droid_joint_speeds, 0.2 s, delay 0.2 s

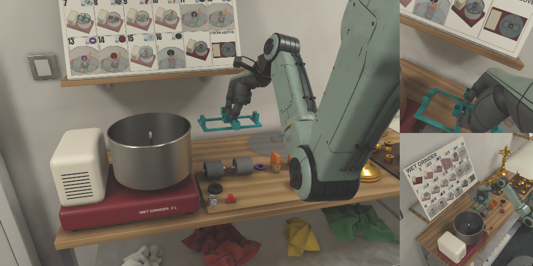R joints 58 13 112 19 -87 3, 460 -409 221, 25 17 -95, 64 -76 3, 8, tips 19 37 149, 22 75 151, 8 54 76, -13 52 68. Torso joints 789. Base. Camera 115 381 562, 45 -78 -43, -87 -49 -3

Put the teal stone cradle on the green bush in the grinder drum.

[-0.26, 0.09, 0.36, 0.08, -0.47, 0.06, 1.00, 0.000, 0.000, 0.000, 0.000, 0.000, 0.000, 0.000, 0.000, 0.000, 0.000, 0.000, 0.000, 0.000, 0.000, 0.000, 0.00]
